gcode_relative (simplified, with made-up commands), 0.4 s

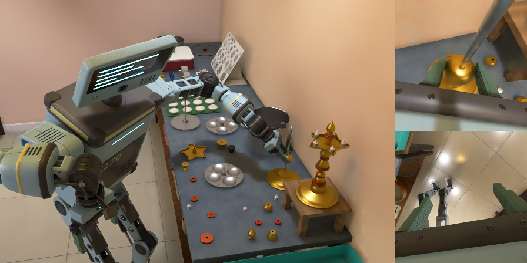R 373 -374 383, 0 0 -100, 0 -100 0, 110. L 570 562 137, 71 19 -68, 25 -97 -1, 51. Base. Camera 988 -841 1169, -45 71 -54, 84 54 0

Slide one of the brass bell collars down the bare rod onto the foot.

T2 G91 G1 X0.1 Y-0.8 Z-67.0 A0.0 B0.0 C0.0 S41.9
